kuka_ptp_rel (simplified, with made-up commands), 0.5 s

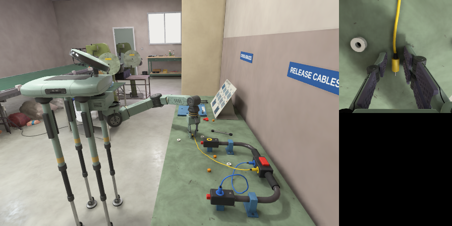R joints -31 102 82 80 80 100 29, 795 -102 19, 0 0 -100, -99 -17 0, 30. Torso joints 544. Base. Camera 605 -1258 633, 2 93 -36, 100 -3 -2

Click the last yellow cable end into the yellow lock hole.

PTP_REL {A1 0.07, A2 -0.07, A3 0.05, A4 -0.13, A5 -0.02, A6 0.06, A7 0.09}
GRIP(0.1)
